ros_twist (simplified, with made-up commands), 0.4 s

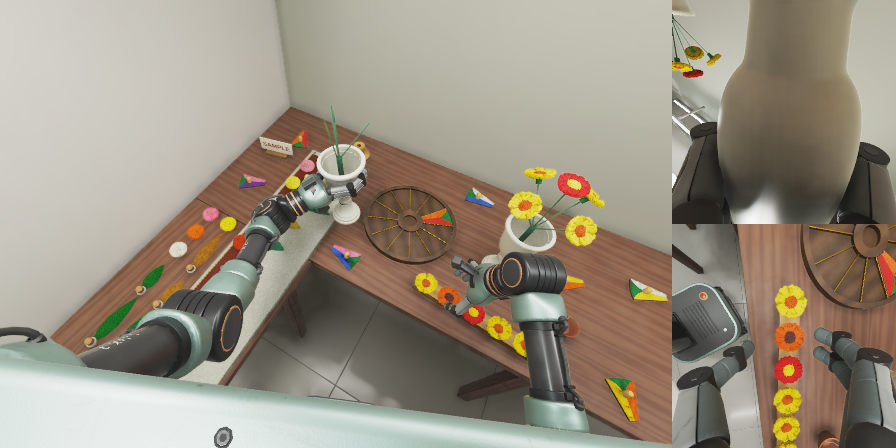R 427 -235 124, 24 19 -95, 90 -42 14, 66, tips 0 -42 146, 12 41 147, -12 41 147. L 649 21 268, 56 -79 26, 82 56 -7, 45, tips 0 35 144, 12 -25 145, -12 -30 145. Base. Camera 123 7 823, 54 6 -84, 12 -99 0

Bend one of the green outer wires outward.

right_twist: {linear: {x: 0.097, y: 0.081, z: -0.095}, angular: {x: -0.11, y: 0.37, z: -0.17}}
right_gripper: {position: 0.065}
right_thumb: {thumb_x: 0.000, thumb_y: 0.000, thumb_z: 0.000}
right_index: {index_x: 0.000, index_y: 0.000, index_z: 0.000}
right_middle: {middle_x: 0.000, middle_y: 0.000, middle_z: 0.000}
left_twist: {linear: {x: 0.044, y: 0.072, z: -0.026}, angular: {x: 0.17, y: -0.02, z: 0.22}}
left_gripper: {position: 0.031}
left_thumb: {thumb_x: 0.000, thumb_y: 0.000, thumb_z: 0.000}
left_index: {index_x: 0.000, index_y: 0.000, index_z: 0.000}
left_middle: {middle_x: 0.000, middle_y: 0.000, middle_z: 0.000}
cmd_vel: {linear: {x: 0.000, y: 0.000}, angular: {z: 0.000}}
